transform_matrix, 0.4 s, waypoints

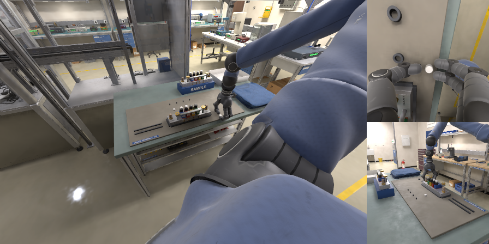R 352 -722 13, 0 0 -100, -91 42 0, 24, tips 0 -24 159, 15 23 160, -15 23 160. Base. Head -48 44. Camera 107 -70 586, 48 -53 -70, -74 -67 0
matrix: -0.419 -0.908 -0.003 0.352 -0.908 0.419 -0.005 -0.722 0.006 0.000 -1.000 0.013; gripper: 0.024; thumb: 0.000 -0.024 0.159; index: 0.015 0.023 0.160; middle: -0.015 0.023 0.160
base: 0.000 0.000 0.000
head: -0.839 0.766

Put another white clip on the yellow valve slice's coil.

matrix: -0.419 -0.908 -0.002 0.352 -0.908 0.419 -0.006 -0.722 0.006 0.000 -1.000 0.010; gripper: 0.018; thumb: 0.000 -0.020 0.159; index: 0.015 0.018 0.160; middle: -0.015 0.018 0.160
head: -0.838 0.766
